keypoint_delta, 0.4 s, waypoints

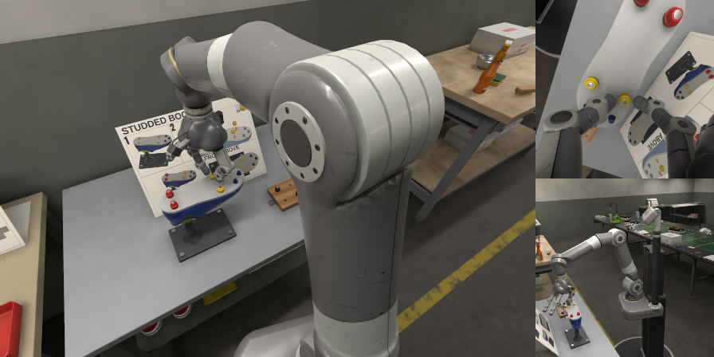R -150 480 492, 0 100 0, -83 0 55, 23, tips 0 -24 175, 30 125 157, 0 22 178, -30 125 157. Base. Head -14 46. Camera 694, 0 72 70, 100 0 0

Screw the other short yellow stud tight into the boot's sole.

R501500500493500505506500495t500504501i500500501m500495500r500500501 B500500500
